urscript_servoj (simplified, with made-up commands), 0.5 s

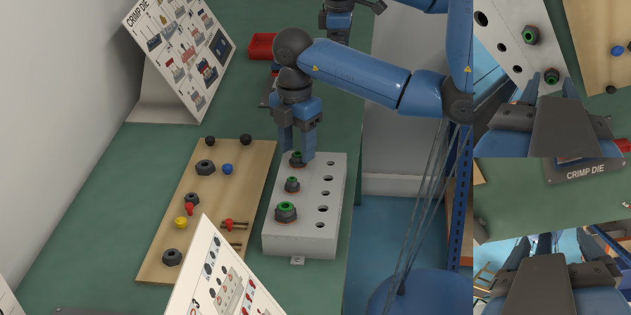R joints -14 -16 130 0 -114 14, 315 -159 130, 0 0 -100, 0 -100 0, 94. L joints -14 -8 114 0 -106 71, 373 142 78, 0 0 -100, 83 -55 0, 47. Torso joints 810. Base. Camera 181 1307 857, 22 -80 -55, -97 -21 -8
right: servoj([-0.2381, -0.2763, 2.2695, -0.0001, -1.9935, 0.2380])
right: rq_move(0)
left: servoj([-0.2466, -0.1405, 1.9814, -0.0012, -1.8417, 1.2314])
left: rq_move(127)
set_torso([0.810])
set_base([0.000, 0.000, 0.0000])

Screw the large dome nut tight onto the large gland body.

right: servoj([-0.2364, -0.2738, 2.2664, 0.0003, -1.9938, 0.2365])
left: servoj([-0.2334, -0.0611, 1.9423, -0.0012, -1.8822, 1.3072])
